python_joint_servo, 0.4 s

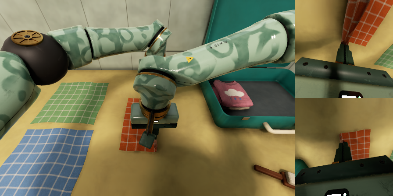R joints 122 14 -107 116 -102 84 -109, 392 -15 895, -1 1 -100, -3 100 1, 2. L joints 111 -3 -105 55 -108 95 29, 617 -24 894, 10 1 -99, -2 100 1, 2. Torso joints 222. Base. Head 0 46. Camera 199 0 1256, 69 0 -72, 0 -100 0
right.servo_j([2.136, 0.252, -1.875, 2.030, -1.781, 1.460, -1.902])
right.gripper.move(0.002)
left.servo_j([1.941, -0.056, -1.835, 0.956, -1.888, 1.653, 0.511])
left.gripper.move(0.002)
torso.move(0.222)
base.move(0.000, 0.000, 0.000)
head.move(0.002, 0.805)

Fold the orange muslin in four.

right.servo_j([2.120, 0.092, -1.904, 1.887, -1.770, 1.509, -1.924])
right.gripper.move(0.000)
left.servo_j([1.898, 0.079, -1.790, 1.073, -1.883, 1.555, 0.547])
left.gripper.move(0.000)
